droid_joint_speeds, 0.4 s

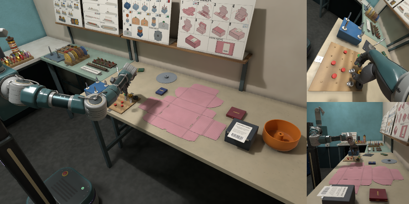R joints 62 61 -60 82 107 -72 -59, 558 -277 69, 0 0 -100, 31 95 0, 26, tips 15 26 124, 24 67 125, 6 67 125, -10 40 66, -21 39 60. Torso joints 651. Base. Camera -199 -1174 834, 60 53 -60, 60 -79 -9

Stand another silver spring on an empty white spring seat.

[-0.03, -0.01, 0.00, -0.02, -0.01, 0.03, -0.02, 0.73, 0.000, 0.000, 0.000, 0.000, 0.000, 0.000, 0.000, 0.000, 0.000, 0.000, 0.000, 0.000, 0.000, 0.000, 0.000, 0.000, 0.000, 0.000, 0.000]
